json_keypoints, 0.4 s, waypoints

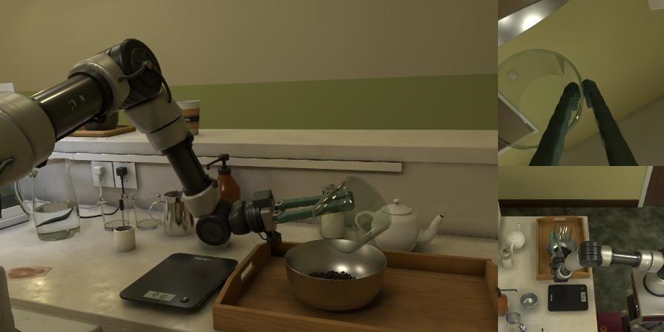R 596 -321 178, 14 -97 19, 94 19 27, 3. Camera -224 -470 429, 90 37 -21, 37 -93 -5
{"arm": {"points": [578.5, -204.2, 155.8, 584.9, -323.0, 175.2, 606.7, -318.6, 181.5]}}

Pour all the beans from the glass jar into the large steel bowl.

{"arm": {"points": [609.9, -171.9, 199.0, 608.2, -292.3, 196.3, 626.0, -291.1, 205.5]}}
